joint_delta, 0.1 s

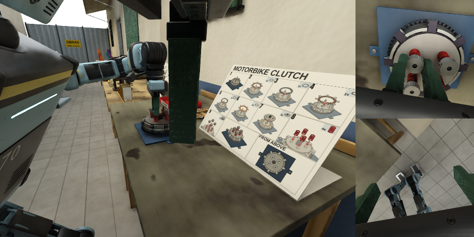R joints 159 65 -90 111 -61 114 -107, 398 -338 253, 0 0 -100, -35 -94 0, 110. L joints 124 50 -77 119 99 -103 -105, 440 216 98, -1 0 -100, -7 100 0, 23. Torso joints 336. Base. Camera 389 -398 307, 21 91 -36, 98 -22 1

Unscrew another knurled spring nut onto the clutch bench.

R495503497504497495499500 L506501482501498511785487 T504
